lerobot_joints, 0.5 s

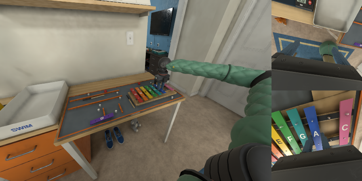R joints 100 78 -98 116 -87 91 -142, 642 -482 816, 0 0 -100, 0 -100 0, 27. L joints 154 72 -131 113 114 -102 37, 590 484 1071, 0 0 -100, 0 -100 0, 110. Torso joints 448. Base. Head -24 34. Camera 139 -36 1226, 76 -33 -56, -40 -92 0
{"right_j1.pos": 100.4, "right_j2.pos": 77.5, "right_j3.pos": -98.2, "right_j4.pos": 116.0, "right_j5.pos": -87.3, "right_j6.pos": 90.7, "right_j7.pos": -141.8, "right_grip.pos": 24, "left_j1.pos": 153.8, "left_j2.pos": 72.3, "left_j3.pos": -130.8, "left_j4.pos": 113.4, "left_j5.pos": 113.6, "left_j6.pos": -102.5, "left_j7.pos": 37.2, "left_grip.pos": 100, "t1.pos": 448.2, "forward.pos": 0.0, "left.pos": 0.0, "turn_left.pos": 0.0, "pan.pos": -23.7, "tilt.pos": 33.8}

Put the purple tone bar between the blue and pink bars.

{"right_j1.pos": 100.6, "right_j2.pos": 77.5, "right_j3.pos": -97.9, "right_j4.pos": 116.0, "right_j5.pos": -87.0, "right_j6.pos": 91.2, "right_j7.pos": -141.8, "right_grip.pos": 38, "left_j1.pos": 153.8, "left_j2.pos": 72.3, "left_j3.pos": -130.9, "left_j4.pos": 113.4, "left_j5.pos": 113.6, "left_j6.pos": -102.5, "left_j7.pos": 37.2, "left_grip.pos": 100, "t1.pos": 448.2, "forward.pos": 0.0, "left.pos": 0.0, "turn_left.pos": 0.0, "pan.pos": -23.7, "tilt.pos": 33.8}
